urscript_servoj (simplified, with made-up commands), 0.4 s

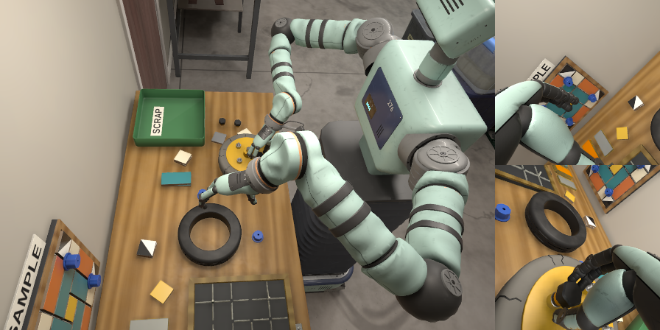R joints 60 48 -83 126 50 -74 89, 357 -58 1010, -1 0 -100, 83 56 -1, 32, tips 13 17 105, 20 61 105, 6 61 105. L joints 78 79 -51 109 108 -97 79, 486 276 1311, 0 0 -100, -100 0 0, 81, tips 13 10 103, 20 -89 104, 5 -89 105. Torso joints 408. Base. Camera 523 581 1898, -11 -55 -83, -99 7 9
right: servoj([1.0461, 0.8416, -1.4449, 2.1989, 0.8739, -1.2997, 1.5570])
right: rq_move(154)
right: set_thumb([0.013, 0.017, 0.105])
right: set_index([0.020, 0.061, 0.105])
right: set_middle([0.006, 0.061, 0.105])
left: servoj([1.3667, 1.3856, -0.8944, 1.9047, 1.8811, -1.6975, 1.3744])
left: rq_move(0)
left: set_thumb([0.013, 0.010, 0.103])
left: set_index([0.020, -0.089, 0.104])
left: set_middle([0.005, -0.089, 0.105])
set_torso([0.408])
set_base([0.000, 0.000, 0.0000])

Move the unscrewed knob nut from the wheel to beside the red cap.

right: servoj([0.9462, 0.5493, -1.3364, 2.1305, 1.2639, -2.3379, 2.7226])
right: rq_move(188)
right: set_thumb([0.013, 0.023, 0.104])
right: set_index([0.020, 0.056, 0.105])
right: set_middle([0.005, 0.057, 0.105])
left: servoj([1.3683, 1.3841, -0.8952, 1.9044, 1.8810, -1.6992, 1.3760])
set_base([0.000, 0.000, -0.0002])
